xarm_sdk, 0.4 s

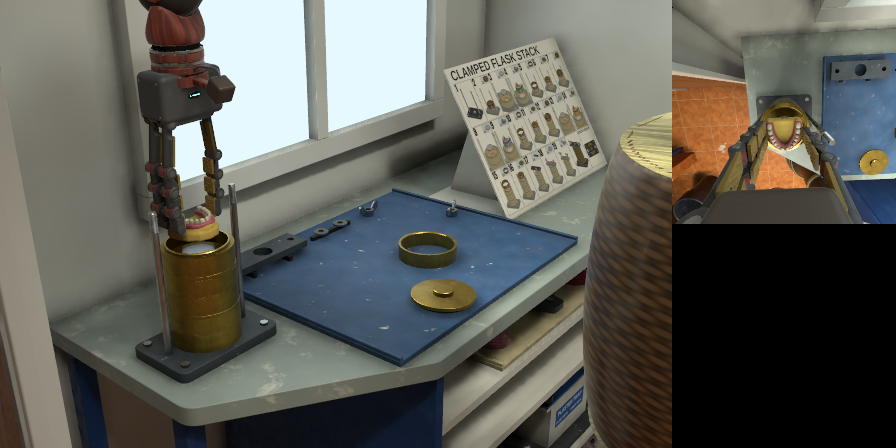R 621 308 202, 1 0 -100, 8 -100 0, 55. Base. Camera -200 819 568, 68 -63 -38, -69 -73 -3
arm.set_servo_cartesian([620.9, 307.9, 201.9, 180.0, -0.5, 4.7])
arm.set_gripper_position(352)
base.move(0.0, 0.0, 0.0)

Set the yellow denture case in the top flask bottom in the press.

arm.set_servo_cartesian([620.6, 307.4, 199.9, 180.0, -0.5, 4.6])
arm.set_gripper_position(294)
base.move(0.1, 0.0, 0.0)
